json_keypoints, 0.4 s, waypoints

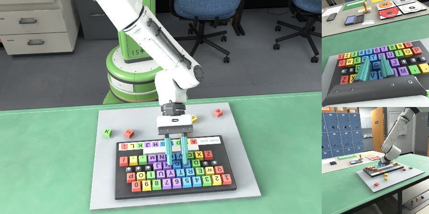R 882 -70 65, 80 -14 -58, -18 -98 0, 31. Base. Camera 1290 -223 722, -67 18 -72, 26 97 0
{"arm": {"points": [785.5, -52.6, 134.5, 886.5, -44.8, 65.3, 877.5, -94.8, 65.1]}, "base": [0.0, 0.0, 0.000]}

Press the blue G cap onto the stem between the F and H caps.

{"arm": {"points": [785.0, -52.0, 137.5, 883.8, -54.8, 68.0, 878.6, -83.9, 68.0]}, "base": [0.1, 0.0, 0.000]}
